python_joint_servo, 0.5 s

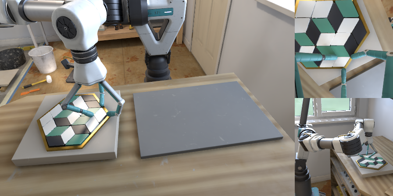R joints 128 57 -99 126 106 -91 -52, 539 -220 22, 0 1 -100, -50 87 0, 46, tips 0 -28 167, 26 15 168, -26 15 168. Torso joints 173. Base. Camera 994 -83 458, -77 1 -63, 5 100 -5
arm.servo_j([2.231, 0.999, -1.735, 2.193, 1.857, -1.590, -0.914])
arm.gripper.move(0.046)
arm.move_thumb(0.000, -0.028, 0.167)
arm.move_index(0.026, 0.015, 0.168)
arm.move_middle(-0.026, 0.015, 0.168)
torso.move(0.173)
base.move(0.000, 0.000, 0.000)

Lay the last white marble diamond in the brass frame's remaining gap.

arm.servo_j([2.247, 0.996, -1.720, 2.185, 1.881, -1.609, -0.915])
arm.gripper.move(0.050)
arm.move_thumb(0.000, -0.032, 0.169)
arm.move_middle(-0.027, 0.015, 0.168)
